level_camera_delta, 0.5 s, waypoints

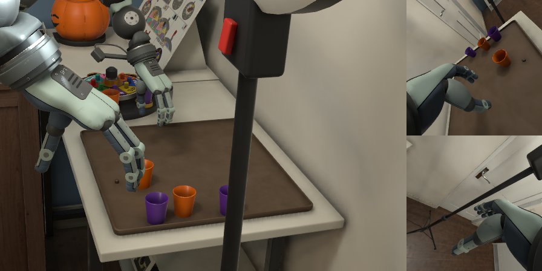R -99 351 619, 0 100 0, 100 0 -10, 81, tips 13 -10 103, 18 89 104, 3 90 105, -11 90 102. L -71 594 1289, 0 100 1, -70 0 71, 53, tips 12 -6 105, 20 -72 106, 5 -72 105, -8 -34 55. Base. Camera 707, 3 44 90, 100 -6 0

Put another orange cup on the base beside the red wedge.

R500500499 L490521396499518500499t500500500i500499500m500500500r500500500 B500500500
